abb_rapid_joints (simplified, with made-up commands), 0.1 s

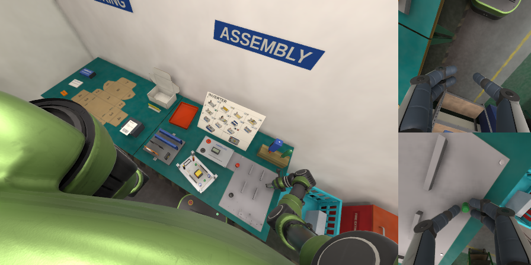R joints 30 11 57 23 -101 34, 409 -362 20, 0 0 -100, 40 -92 0, 17, tips 0 -17 145, 12 17 146, -12 18 146. L joints 75 10 81 -37 -108 -69, 125 635 150, 0 0 -100, -97 -23 0, 29, tips 0 24 145, 12 -22 146, -12 -22 146. Torso joints 810. Base. Camera 94 25 1015, 45 18 -87, 36 -93 0
T_ROB_R: MoveAbsJ [30.0,11.0,56.6,22.8,-100.7,34.2], v10, fine, tool0;
T_ROB_R: g_MoveTo 17.1;
T_ROB_R: Set_thumb [0.0,-16.9,144.9];
T_ROB_R: Set_index [11.5,17.0,146.1];
T_ROB_R: Set_middle [-11.5,17.6,146.0];
T_ROB_L: MoveAbsJ [75.3,9.9,81.0,-36.7,-108.3,-68.5], v10, fine, tool0;
T_ROB_L: g_MoveTo 29.2;
T_ROB_L: Set_thumb [0.0,24.0,145.5];
T_ROB_L: Set_index [11.5,-22.3,146.1];
T_ROB_L: Set_middle [-11.5,-22.3,146.1];
Set_torso [810.4];
Set_base [0.0,0.0,0.0];

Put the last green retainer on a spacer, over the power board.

T_ROB_R: MoveAbsJ [30.0,11.2,56.0,22.7,-100.2,34.0], v30, fine, tool0;
T_ROB_R: g_MoveTo 15.1;
T_ROB_R: Set_thumb [0.0,-15.3,144.9];
T_ROB_R: Set_index [11.5,16.0,146.0];
T_ROB_R: Set_middle [-11.5,16.2,146.4];
T_ROB_L: g_MoveTo 29.6;
T_ROB_L: Set_thumb [0.0,24.3,145.5];
T_ROB_L: Set_index [11.5,-22.6,146.2];
T_ROB_L: Set_middle [-11.5,-22.6,146.2];
Set_base [0.0,-0.1,0.0];
